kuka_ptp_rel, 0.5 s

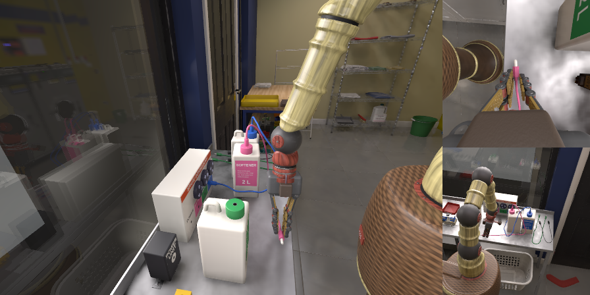R joints -5 10 47 106 30 22 -131, 429 87 33, -5 18 -98, 96 30 0, 14. Torso joints 293. Camera 383 574 539, 39 -81 -44, -91 -41 -5

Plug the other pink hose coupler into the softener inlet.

PTP_REL {A1 1.00, A2 0.03, A3 -9.67, A4 2.80, A5 -2.37, A6 1.14, A7 32.17}
GRIP(0.0)
